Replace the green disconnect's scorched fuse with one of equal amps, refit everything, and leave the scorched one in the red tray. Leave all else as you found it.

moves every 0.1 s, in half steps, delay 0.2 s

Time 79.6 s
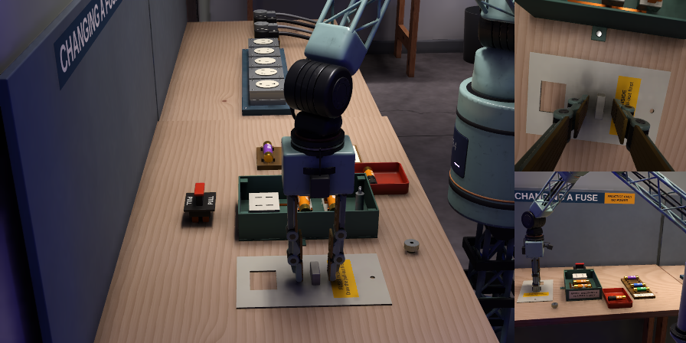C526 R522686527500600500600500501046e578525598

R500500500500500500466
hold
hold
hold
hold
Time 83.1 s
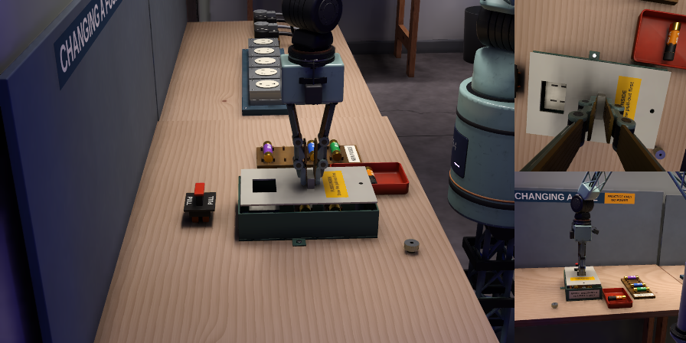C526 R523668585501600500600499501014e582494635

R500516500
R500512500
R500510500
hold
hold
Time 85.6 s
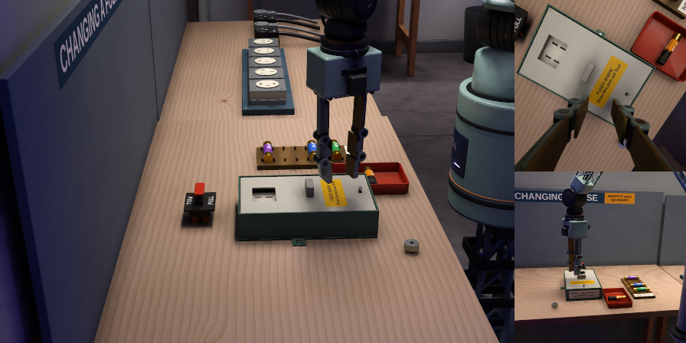C526 R541659571499600501589501546046e596488631

R581502441498454497500
R579506443499454498500
R575516446499452498500
R561532455499452496500
R547548465499452496500
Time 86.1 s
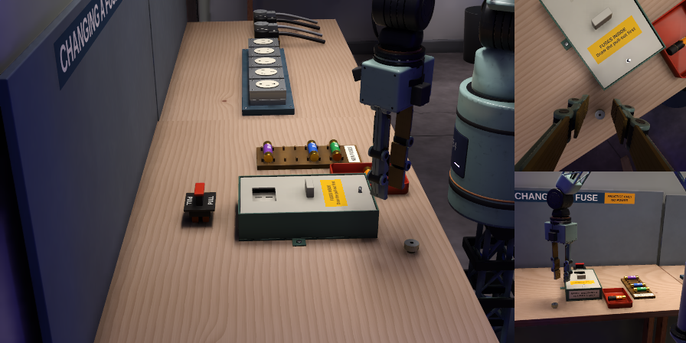C526 R563660556498600501561500579046e608488622

R530560477498454497500
R518562487498462497500
R507550495496474498500
R502534499497484499500
R501514502497492499500
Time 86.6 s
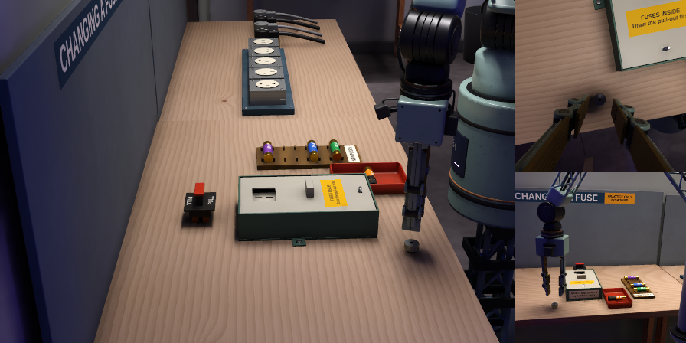C526 R570674550500600501528499596046e607496611

hold
hold
hold
R500512500
R500524500
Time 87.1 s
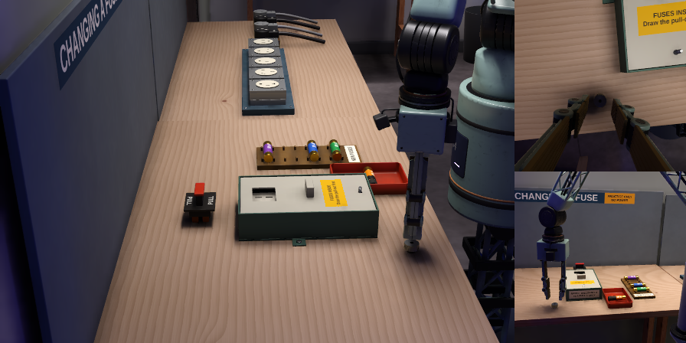C526 R570676550500600500524500597046e606496610

R500536500
R500540500
R499536498
R500528500
R500514500
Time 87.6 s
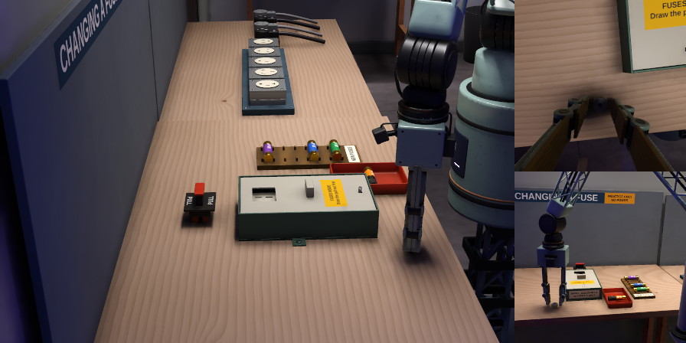C526 R570685550500600500524500597046e603501606

hold
hold
R500500500500500500460
R500500500500500500460
R500500500500500500460
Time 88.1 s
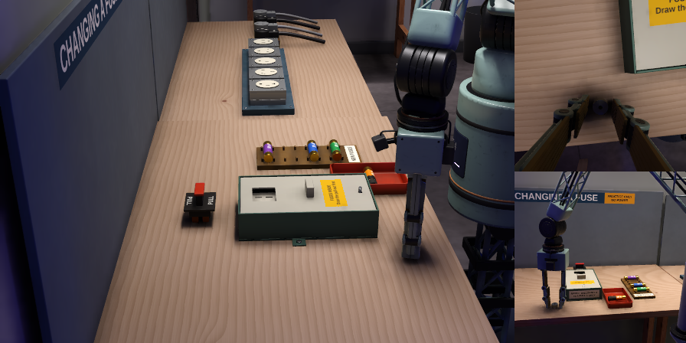C526 R570687550500600500524500597046e603502605

R501500502500500500468
hold
hold
hold
hold
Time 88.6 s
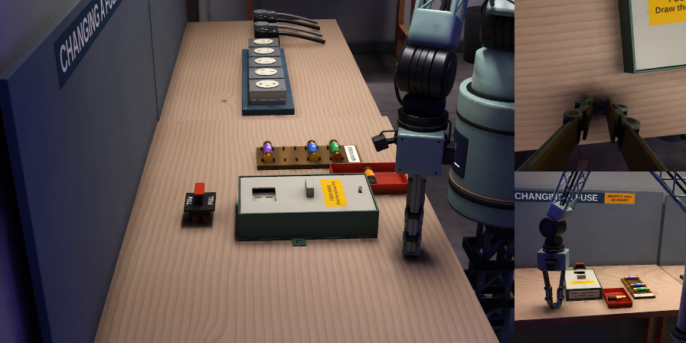C526 R570687550500600500524500597024e603502605

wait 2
R500488500
R500470500500498500500
R498442504500488500500
R494420509500474500500
R484410526502460499500
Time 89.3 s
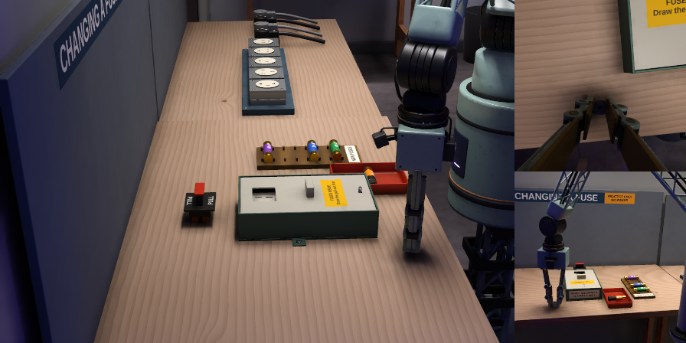C526 R571682550500600500523500597024e605498608

R472414544502452499500
R458438566502448499500
R449460584502450499500
R443482593503454501500
R443496593503460501500
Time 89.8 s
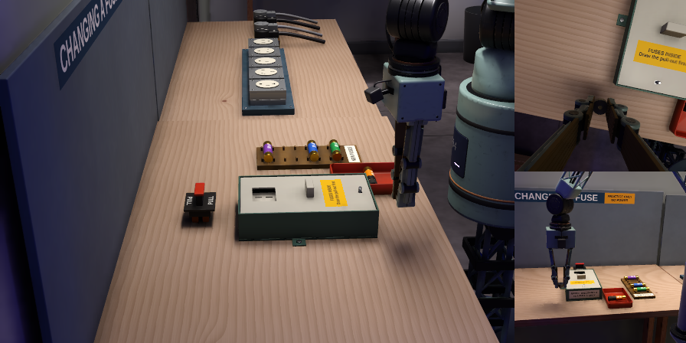C526 R564662562500600499482501598024e606486627

R447508585504462502500
R454516573504464502500
R471524547504472502500
R488528521504482502500
R498520504
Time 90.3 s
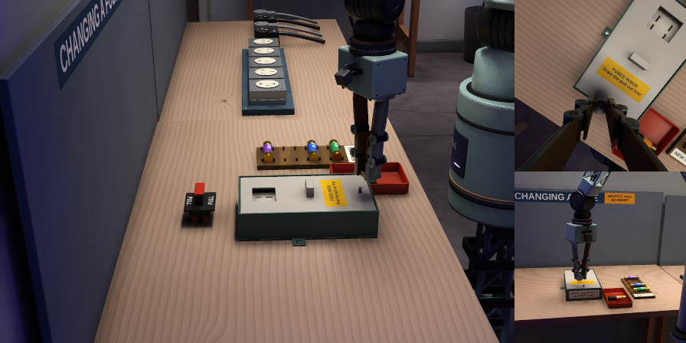C526 R550662584501600498448502585024e598484637

hold
hold
R500500500500500500500
R500502500
R500508500
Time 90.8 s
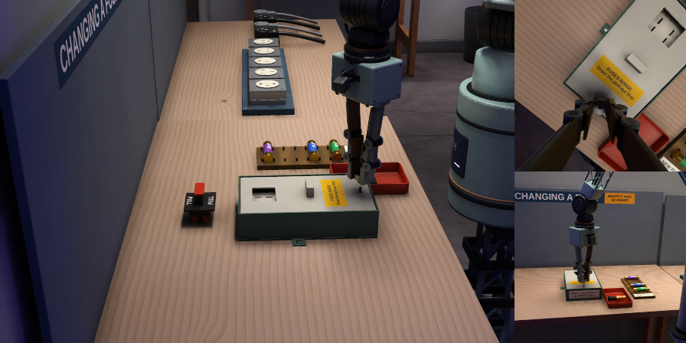C526 R550666585500600500444500583024e597485635

R500514500
R500516500
R500512500
R500510500
R500510500
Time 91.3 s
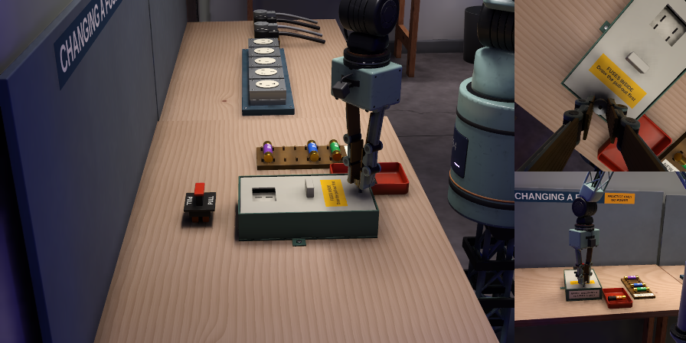C526 R550669585500600500444500583024e596487634

R500510500
R501510502
hold
hold
R501506502500520500500
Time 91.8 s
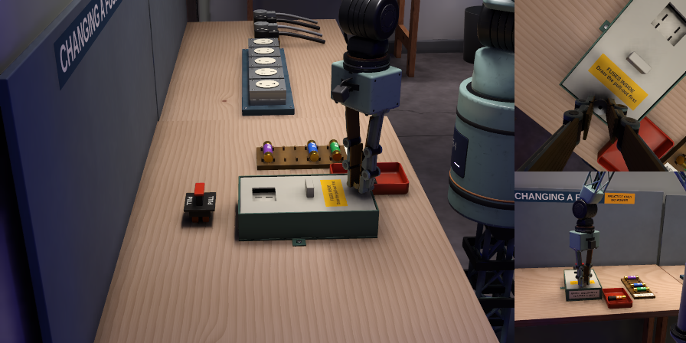C526 R550670585500600500444500583024e595488633

R501506502500542500500
R501506502500562500500
R500506500502576499500
R500506500500582500500
R501506502500582500500
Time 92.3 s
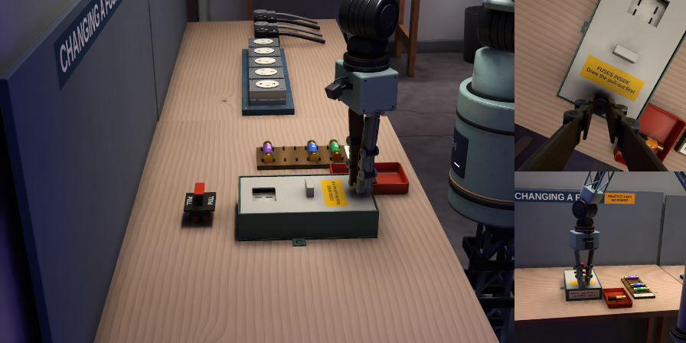C526 R550670585500600500482500598024e595488633

R500508500502582499500
R501508502500584500500
R500506500500584500500
R500506500500584500500
R500506500500584500500
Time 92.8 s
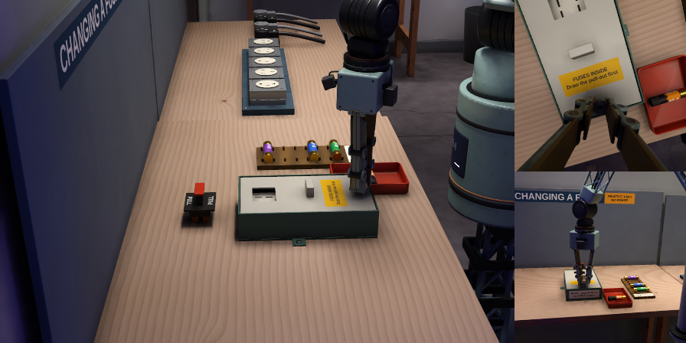C526 R550670585500600500556500583024e595488633

R500506500500582500500
R500506500500582500500
R500506500500584500500
R500508500500584500500
R500508500500584500500
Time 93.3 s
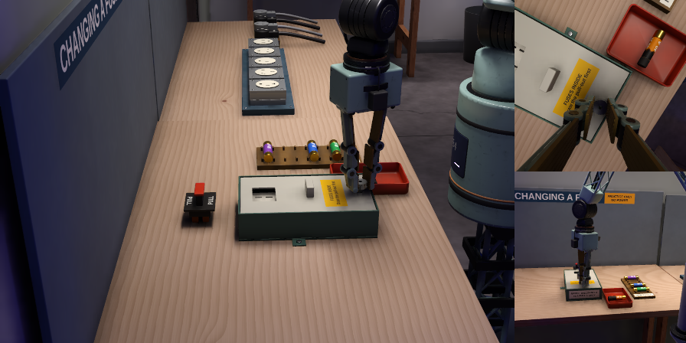C526 R550670585500600500598500520024e595488633

R500508500500584500500
R500506500500582500500
R500506500500582500500
R500506500500584500500
R500506500500584500500
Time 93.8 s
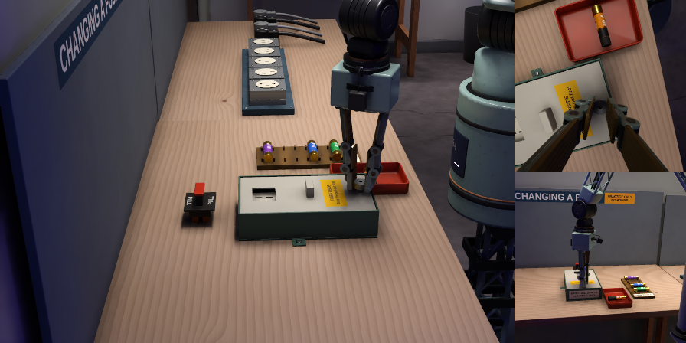C526 R550670585500600500588500453024e595488632

R500506500500584500500
R500508500500582500500
R500506500500582500500
R500506500500584500500
R500506500500584500500
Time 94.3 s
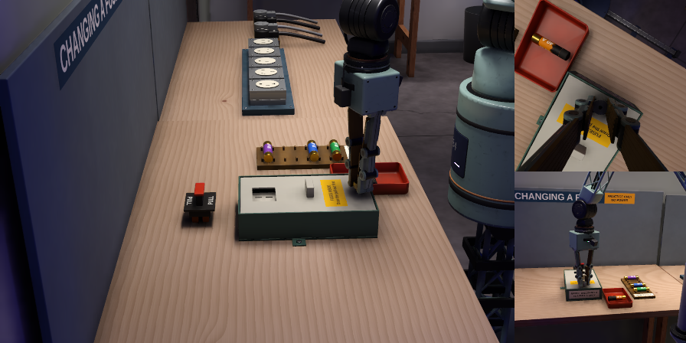C526 R550670585500600500524500403024e595488633

R500506500500584500500
R500506500500584500500
R500506500500582500500
R500506500500582500500
R500508500500584500500
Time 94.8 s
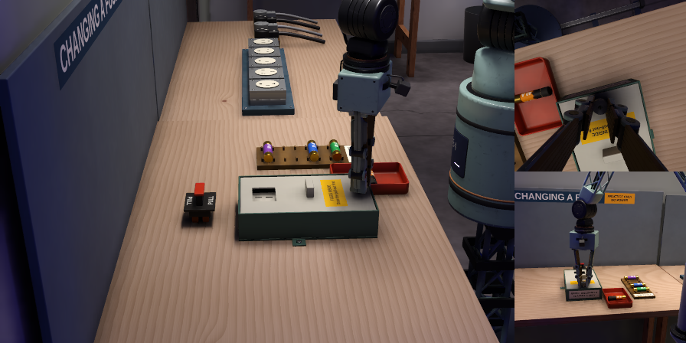C526 R550670585500600500449500414024e595488633

R501506502500584500500
R500506500500584500500
R501504502500584500500
R500504500500582500500
R501504502500582500500
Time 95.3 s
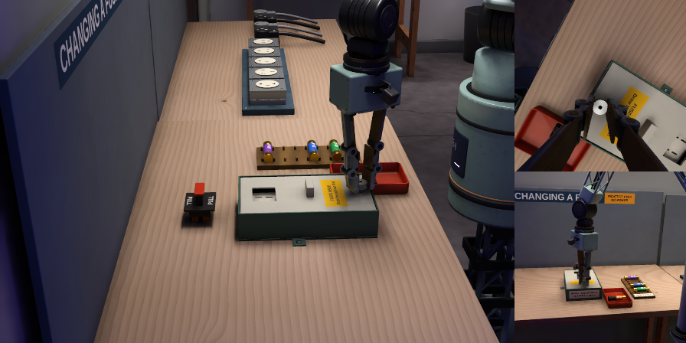C526 R550670585500600500403500475024e595488633

R501502502500584500500
R501502502500578500500
R501502502500564500500
R501500502500546500500
R501500502500524500500
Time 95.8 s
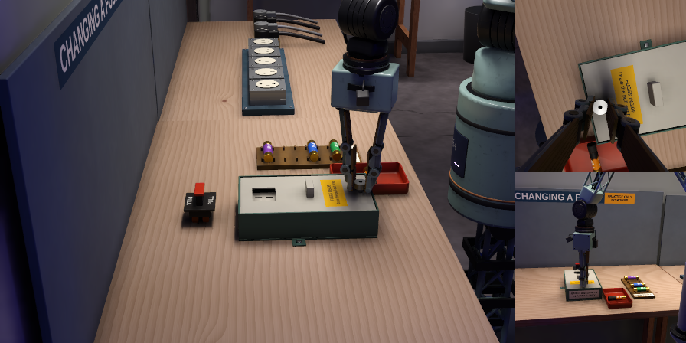C526 R550670585500600500410500543024e595488633

hold
hold
R501500502500500500516
hold
hold
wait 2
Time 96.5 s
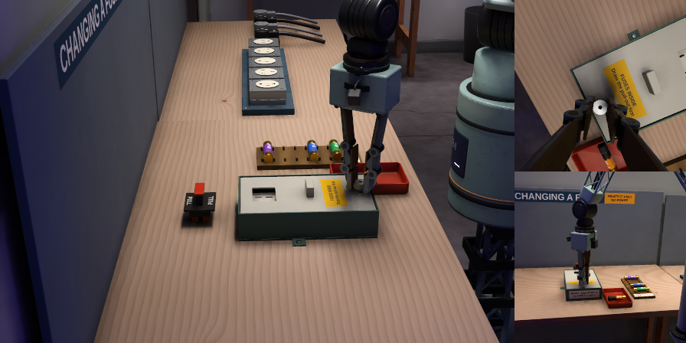C526 R550670585500600500415500553024e595488633

hold
R499500498500498500500
R499502498500484500500
R500502500500464500500
R500500500500442500500
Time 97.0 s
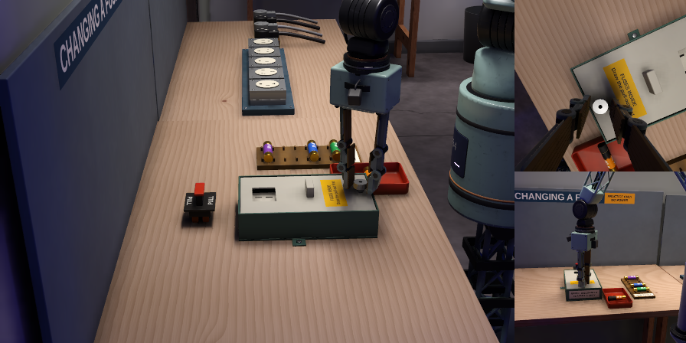C526 R550670585500600500414500551040e595488633

R500500500500426500500
R500500500500420500500
R500500500500418500500
R500500500500418500500
R500500500500418500500
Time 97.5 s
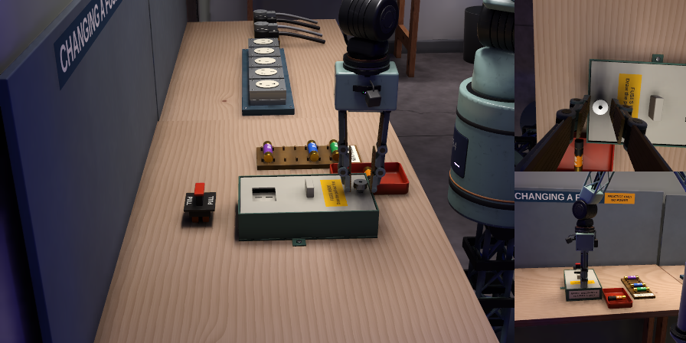C526 R550671585500600500400500493040e595488633

R500500500500418500500
R500500500500418500500
R500500500500418500500
R500500500500418500500
R500500500500418500500
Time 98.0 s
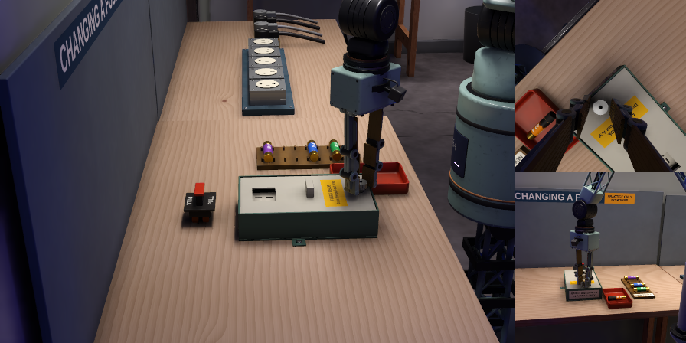C526 R550671585500600500428500430040e595488633

R500500500500418500500
R500500500500418500500
R500500500500418500500
R500500500500418500500
R500500500500418500500
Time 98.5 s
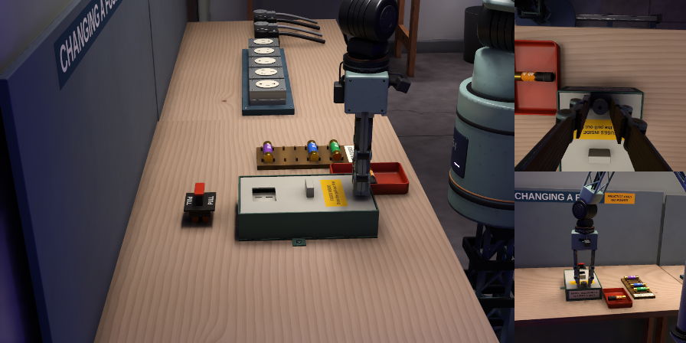C526 R550671585500600500505500400040e595488633

R500500500500418500500
R500500500500418500500
R500500500500418500500
R500500500500418500500
R500500500500418500500
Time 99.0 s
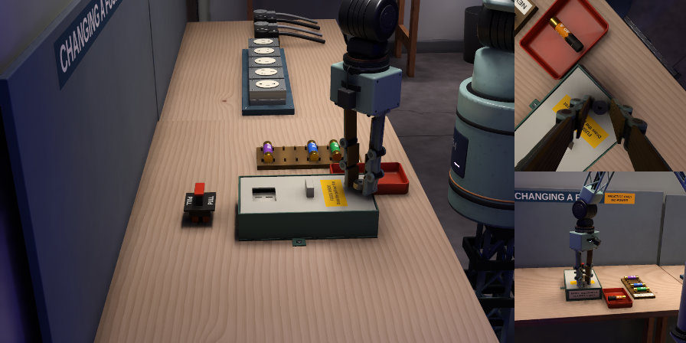C526 R550671585500600500573500432040e595488633

R500500500500420500500
R500500500500418500500
R500500500500418500500
R500500500500418500500
R500500500500418500500
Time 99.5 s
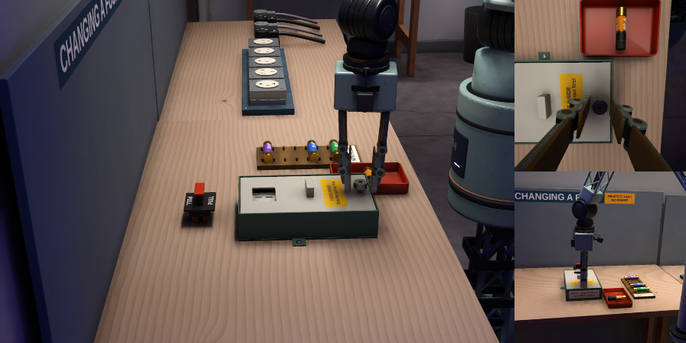C526 R550671585500600500600500502040e595488632

R500500500500418500500
R500500500500418500500
R500500500500418500500
R500500500500418500500
R500500500500420500500
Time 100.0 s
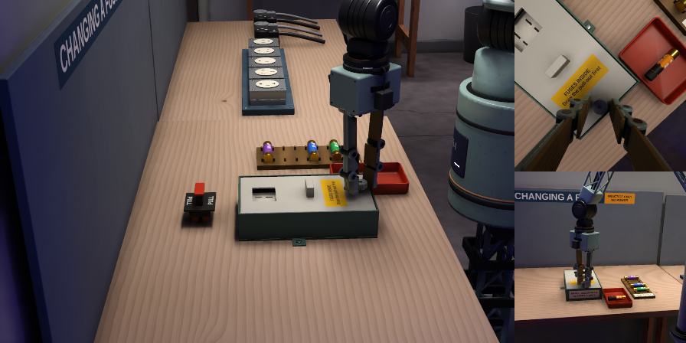C526 R550671585500600500575500566040e595488632

R500500500500420500500
R500500500500418500500
R500500500500418500500
R500500500500418500500
R500500500500420500500
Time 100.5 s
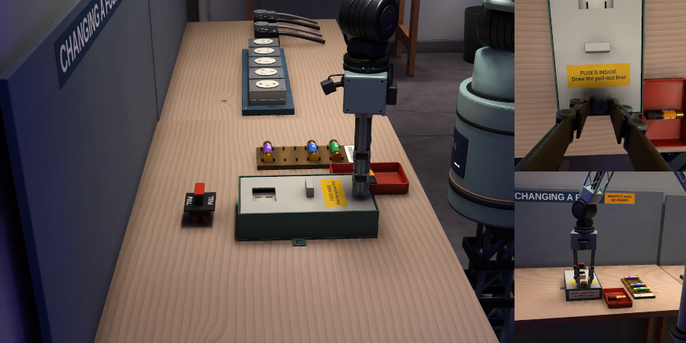C526 R550671585500600500501500600040e595488632

R500500500500434500500
R500500500500452500500
R500500500499474498500
hold
R498500501500500500500
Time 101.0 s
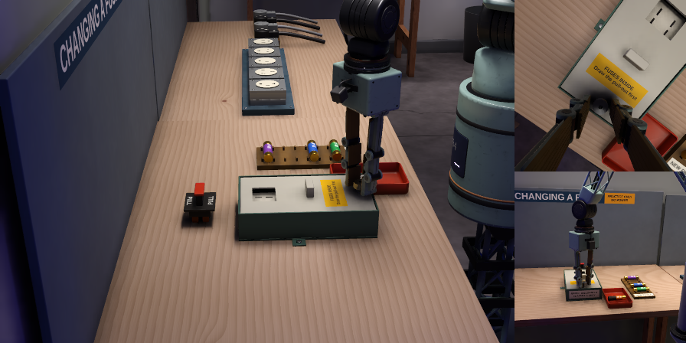C526 R550671585500600500444500583040e595488632

R500500500500502500482
hold
R500500500500500500500
hold
hold
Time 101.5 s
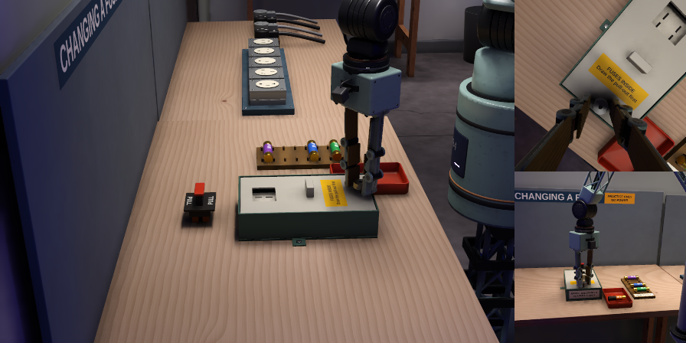C526 R550671585500600500444500583032e595488633

hold
R500500500500504500493
R500500500500522500504
R500500500500542500500
R500500500500562500500
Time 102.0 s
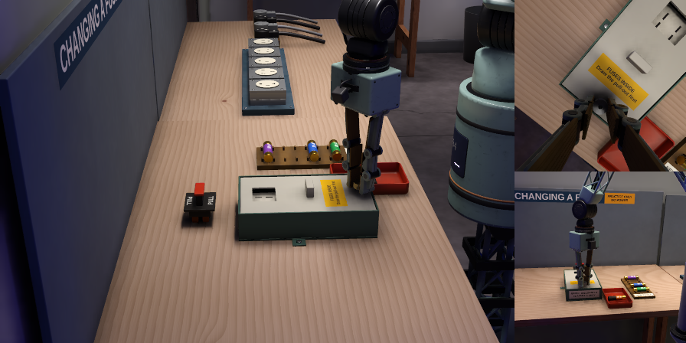C526 R550671585500600500446500584026e595488633

R500500500500576500500
R500500500500582500500
R500500500500582500500
R500500500500582500500
R500500500500582500500
